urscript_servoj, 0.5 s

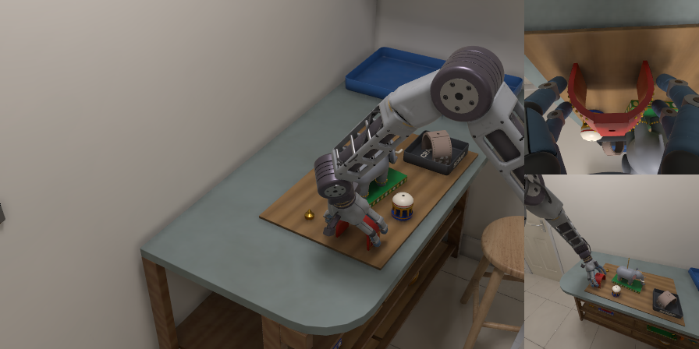R joints -5 36 108 -39 48 38, 833 -68 48, -2 -47 -88, 100 -5 1, 108, tips 18 -62 147, 18 62 147, -18 62 147, -18 -62 147. Torso joints 348. Base. Camera 244 1106 1131, 49 -66 -58, -82 -57 -5
servoj([-0.0924, 0.6268, 1.8780, -0.6823, 0.8316, 0.6607])
rq_move(37)
set_thumb([0.018, -0.062, 0.147])
set_index([0.018, 0.062, 0.147])
set_middle([-0.018, 0.062, 0.147])
set_ring([-0.018, -0.062, 0.147])
set_torso([0.348])
set_base([0.000, 0.000, 0.0000])

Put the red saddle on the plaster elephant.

servoj([-0.0920, 0.6277, 1.8779, -0.6827, 0.8310, 0.6610])
rq_move(68)
set_thumb([0.018, -0.052, 0.147])
set_index([0.018, 0.053, 0.147])
set_middle([-0.018, 0.055, 0.147])
set_ring([-0.018, -0.054, 0.147])
set_base([0.000, 0.000, -0.0001])
